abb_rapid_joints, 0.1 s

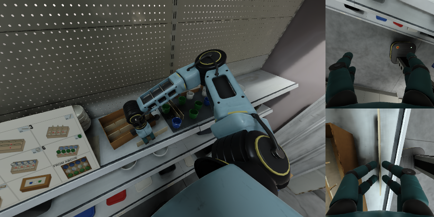R joints 112 45 -126 121 -93 75 82, 399 -205 46, 4 -20 -98, -99 15 -7, 8, tips 18 -13 131, 19 12 131, -19 13 131, -19 -13 132. L joints 128 103 -120 120 -93 101 -71, 342 441 124, 0 0 -100, 0 -100 0, 112, tips 19 66 131, 19 -66 131, -19 -66 131, -19 66 131. Torso joints 788. Base. Head -42 43. Camera 114 -54 543, 54 -49 -69, -67 -74 0
T_ROB_R: MoveAbsJ [112.2,45.1,-126.4,121.4,-92.6,74.9,82.0], vmax, fine, tool0;
T_ROB_R: g_MoveTo 8.5;
T_ROB_R: Set_thumb [18.5,-12.6,131.0];
T_ROB_R: Set_index [18.6,12.1,130.8];
T_ROB_R: Set_middle [-18.6,12.8,131.0];
T_ROB_R: Set_ring [-18.6,-12.8,131.5];
T_ROB_L: MoveAbsJ [127.9,103.5,-119.6,120.1,-93.4,100.6,-71.5], vmax, fine, tool0;
T_ROB_L: g_MoveTo 111.7;
T_ROB_L: Set_thumb [18.6,66.1,131.0];
T_ROB_L: Set_index [18.6,-66.1,131.0];
T_ROB_L: Set_middle [-18.6,-66.1,131.0];
T_ROB_L: Set_ring [-18.6,66.1,131.0];
Set_torso [788.2];
Set_base [0.0,0.0,0.0];
Set_head [-42.0,43.3];

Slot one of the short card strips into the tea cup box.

T_ROB_R: MoveAbsJ [110.9,51.9,-125.9,121.4,-90.9,69.8,74.8], vmax, fine, tool0;
T_ROB_R: g_MoveTo 9.1;
T_ROB_R: Set_thumb [18.5,-12.3,131.3];
T_ROB_R: Set_index [18.6,12.7,130.8];
T_ROB_R: Set_middle [-18.6,13.0,130.9];
T_ROB_R: Set_ring [-18.6,-12.9,131.5];
T_ROB_L: MoveAbsJ [127.9,103.5,-119.6,120.1,-93.4,100.7,-71.4], vmax, fine, tool0;
Set_base [-0.1,0.0,0.0];
